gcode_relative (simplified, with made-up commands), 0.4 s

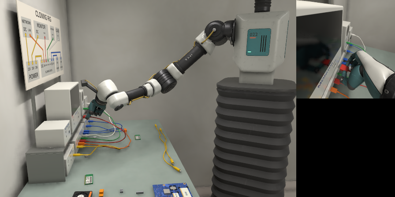R 332 -715 137, 26 -43 -86, -83 -55 2, 7, tips 19 31 107, 18 61 109, 7 45 62, -10 43 55, -22 42 51. Base. Camera 1168 56 470, -87 -45 -21, -46 89 0

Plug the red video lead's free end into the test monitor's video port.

G91 G1 X-0.4 Y0.1 Z0.2 A0.0 B0.0 C0.0 S0.0
